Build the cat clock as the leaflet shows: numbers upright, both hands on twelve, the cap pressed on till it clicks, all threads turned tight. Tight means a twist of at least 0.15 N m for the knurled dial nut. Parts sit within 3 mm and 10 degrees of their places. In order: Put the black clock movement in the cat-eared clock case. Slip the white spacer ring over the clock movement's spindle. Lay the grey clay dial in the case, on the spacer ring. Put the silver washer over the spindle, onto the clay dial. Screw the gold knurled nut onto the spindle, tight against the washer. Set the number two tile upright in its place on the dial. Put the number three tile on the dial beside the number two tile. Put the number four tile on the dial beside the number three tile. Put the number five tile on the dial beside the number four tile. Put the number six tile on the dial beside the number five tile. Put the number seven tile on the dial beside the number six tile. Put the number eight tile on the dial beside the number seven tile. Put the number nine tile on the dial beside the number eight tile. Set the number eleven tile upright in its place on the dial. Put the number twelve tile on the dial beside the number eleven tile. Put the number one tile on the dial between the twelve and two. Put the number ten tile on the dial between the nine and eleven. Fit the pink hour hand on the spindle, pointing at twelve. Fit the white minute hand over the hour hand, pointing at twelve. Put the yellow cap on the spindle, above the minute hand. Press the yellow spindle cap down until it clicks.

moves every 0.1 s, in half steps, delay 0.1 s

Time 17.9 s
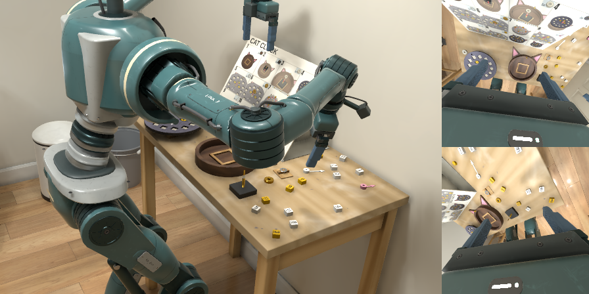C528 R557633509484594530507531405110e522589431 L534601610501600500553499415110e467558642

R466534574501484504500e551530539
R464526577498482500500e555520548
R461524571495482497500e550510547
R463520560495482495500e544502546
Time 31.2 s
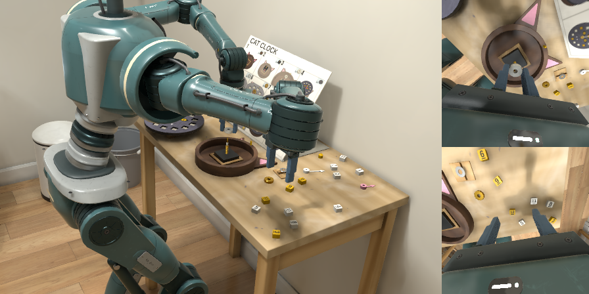C528 R546659519500600500553500415069e538588446 L515657576499600500597501476027e480583638

L498516488
L499514496
L500518500
L500526500
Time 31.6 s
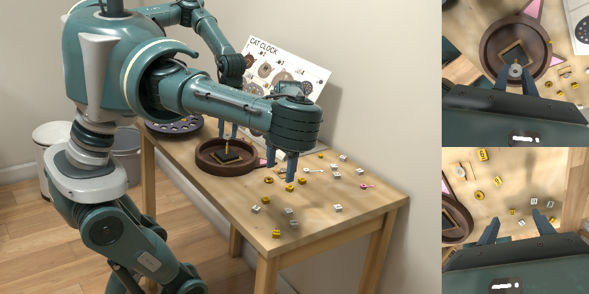C528 R546659519500600500553500415069e538588446 L514660573499600500597501476027e481585637

L500530500
L500530500
L500530500
L500530500
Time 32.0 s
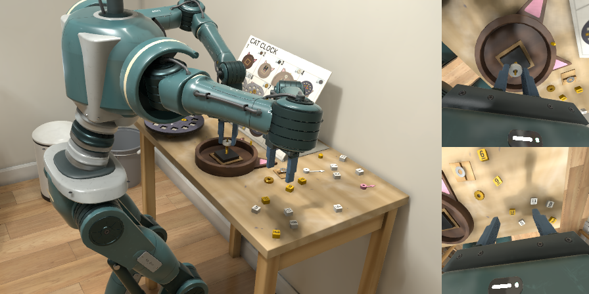C528 R546659519500600500553500415069e538588446 L514666573499600500597501476027e482588636

L498530500
L498528498
L500516500
hold
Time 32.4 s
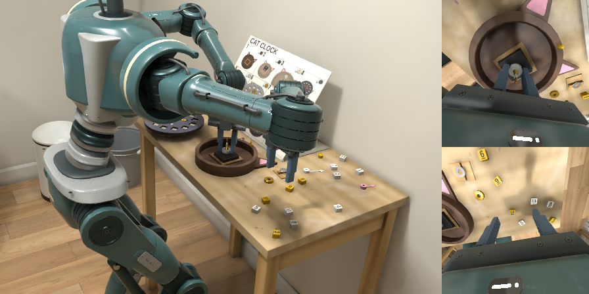C528 R546659519500600500553500415069e538588446 L514673573499600500597501476027e482592635

L500500500
hold
hold
L500500500500500502511
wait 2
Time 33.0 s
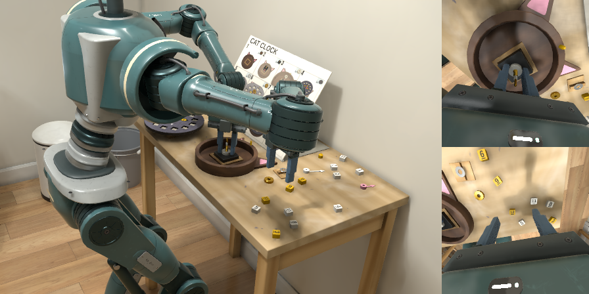C528 R546659519500600500553500415069e538588446 L514673573499600500597501476028e483592635

hold
L500488500
L500464500
R494494509500502500500 L500432502
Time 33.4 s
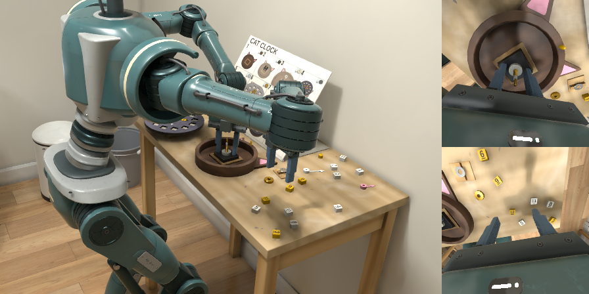C528 R546659519500600500553500415069e538588446 L514673573498600500597502476038e483592635

R485484526500506500500 L499402504
R469480549500514502500 L480406522498494500500
R450488577499524504500e551478582 L451438553496484501500e445456562
R436498599497534507491 L428476578494472501522
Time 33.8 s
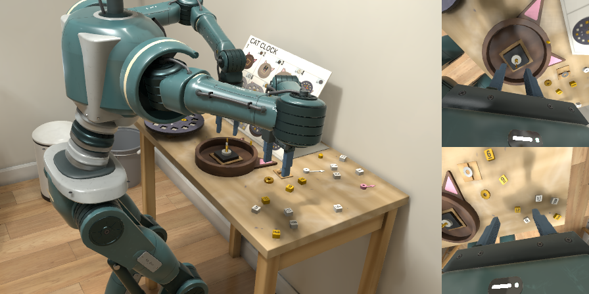C528 R543657524500600500549500413069e542587451 L513655575499600499597501477038e479583639

R431504606497542507500 L418504590494464501500
R430506608498550509500 L414520591494460501500
R430508608500554508500e533500632 L414526589492456502500
R430508610500556510500e518502631 L414526591492452500500
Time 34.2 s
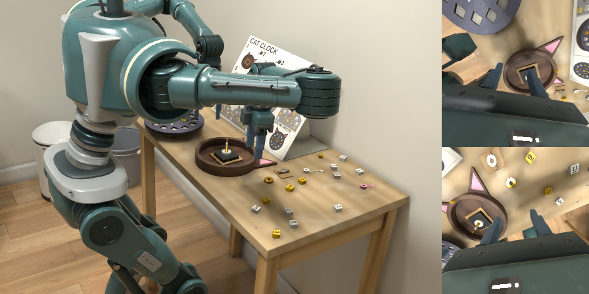C528 R529657546495600498522500402060e553584476 L497654592500600495600501501057e460581657

R430508610502558510500 L416524590491450498500
R430506610502558510500 L416524590491450498500e325524541
R430506608504556509500 L418522590491450498500e318522518
R430508610504554507500 L419524592493452497500
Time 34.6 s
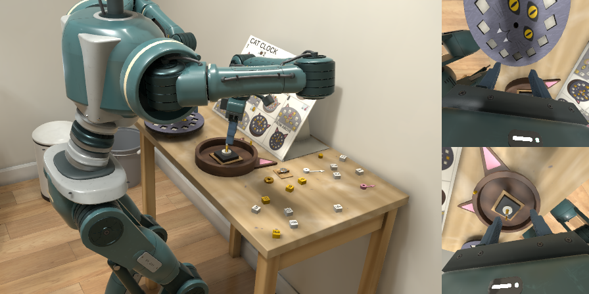C528 R513659569488599502481500402060e555586503 L478659611504599488593500536060e426586670

R432510610504552507500 L419524592493454495500
R434514609505548507500 L419524592495458495500
R439524602507540505500 L422522589497464496500
R453534581505530503500 L432520577498474498500
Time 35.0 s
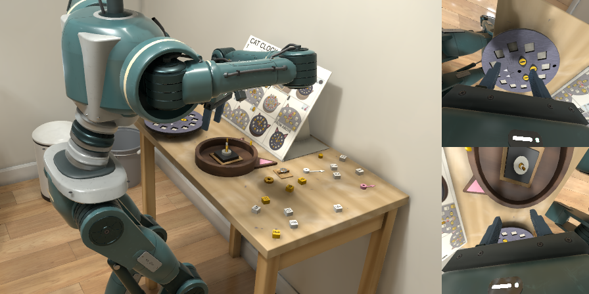C528 R499661591485598509447499415060e549590526 L461664630512598485577500564060e387592664

R473540550502520502500 L448514557498482498500
R490534522502512502500 L470510535
R497518507 L489504515500496500500
R502504502
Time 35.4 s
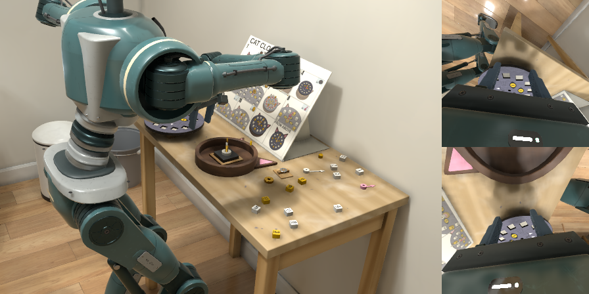C528 R491668603484598513434499425060e543595537 L449667642516598486567500574060e369594653

hold
hold
hold
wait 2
R500508502 L500508500
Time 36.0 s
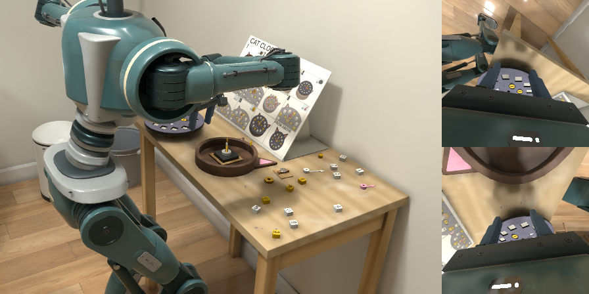C528 R491668603484598514434500425060e543596537 L449668642516598486566500575060e369594653

R498516502500498500500 L500516502
R496524503 L500524502
R495528505 L502528500
R495526505 L504526497
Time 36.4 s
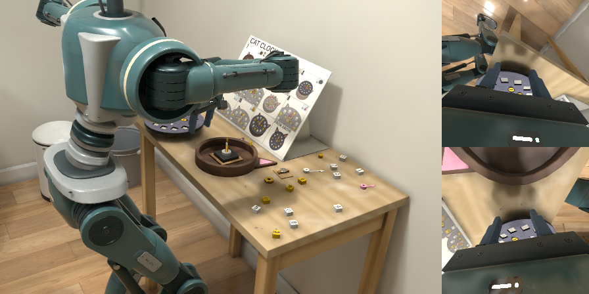C528 R491672604484598514434500425060e543597537 L449671643515598486566500575060e370594653

R497522505 L504522497
R495514503 L503516495
R495508505 L505508495
R493504507 L507502495
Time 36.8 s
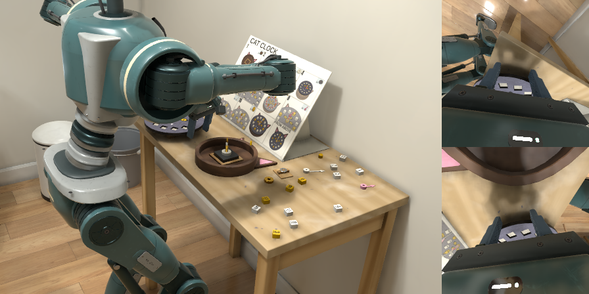C528 R489676605484598514434500425060e542600539 L450675642515598486566500575060e372594655

R493502507 L507500493
R491500506 L509500492
R489500508 L510500490
hold
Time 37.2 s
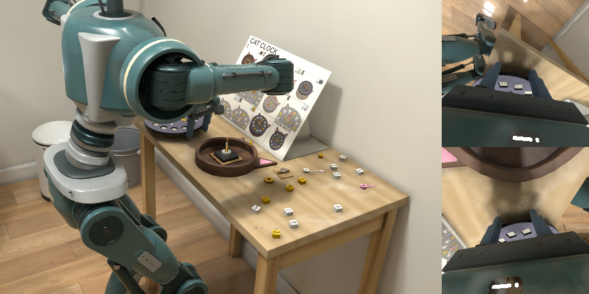C528 R489676606485598513434500425060e541601540 L451676641515598487566500575060e374594657

hold
hold
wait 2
R487484509 L510486490497502496500
R487466509 L512468489
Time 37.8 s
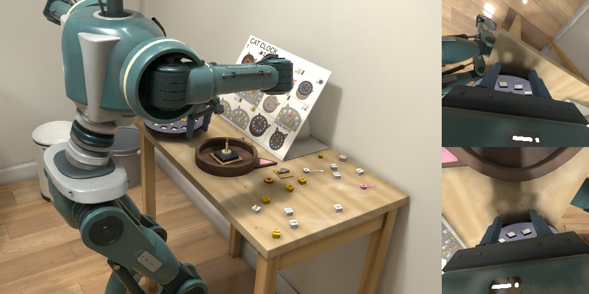C528 R489676606486598512434500425060e540600541 L451675641514598487566500575060e375594657

R485442507505502503500 L513444491497504496500
R484430501505506503500 L518432488497508496500e492506491
R496432482505514503500 L538436478497514496500
R513444463505518505500 L562448463497520495500
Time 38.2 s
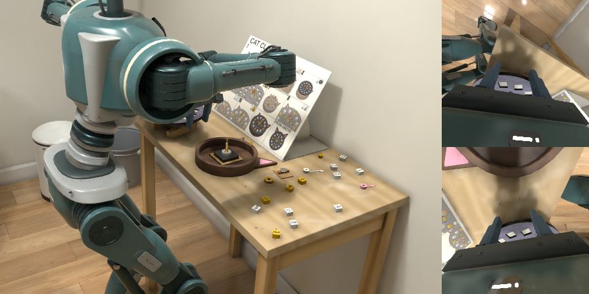C528 R489666604487598512431500427060e541595540 L453665641513598488569500573060e373594656

R526464448505522507500 L578468452495524495500
R531480441505524505500 L587482444495528495500
R531490439505526505500e532484426 L590492441495530497500
R531494439505528505500e528488425 L590494441495530495500
